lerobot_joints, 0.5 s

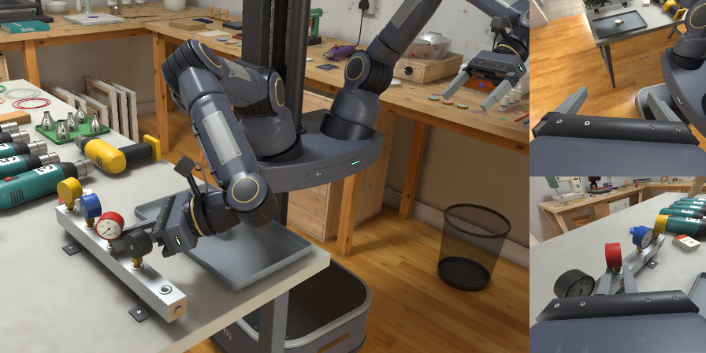R joints 54 51 36 67 72 -103 124, 362 -697 71, -58 -73 -37, -79 62 1, 17. L joints -5 24 0 85 29 78 70, 463 64 215, -14 -74 -66, -96 27 -11, 110. Torso joints 408. Camera 1061 -972 545, -70 56 -44, 61 79 5
{"right_j1.pos": 54.5, "right_j2.pos": 50.9, "right_j3.pos": 35.6, "right_j4.pos": 67.0, "right_j5.pos": 71.9, "right_j6.pos": -102.6, "right_j7.pos": 123.6, "right_grip.pos": 15, "left_j1.pos": -5.5, "left_j2.pos": 24.5, "left_j3.pos": 0.2, "left_j4.pos": 85.5, "left_j5.pos": 29.4, "left_j6.pos": 77.6, "left_j7.pos": 70.0, "left_grip.pos": 100, "t1.pos": 408.5}

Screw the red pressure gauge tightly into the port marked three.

{"right_j1.pos": 54.9, "right_j2.pos": 47.3, "right_j3.pos": 36.5, "right_j4.pos": 75.7, "right_j5.pos": 70.7, "right_j6.pos": -100.3, "right_j7.pos": 125.6, "right_grip.pos": 15, "left_j1.pos": -5.5, "left_j2.pos": 24.4, "left_j3.pos": 0.2, "left_j4.pos": 85.5, "left_j5.pos": 29.4, "left_j6.pos": 77.6, "left_j7.pos": 70.0, "left_grip.pos": 100, "t1.pos": 408.5}
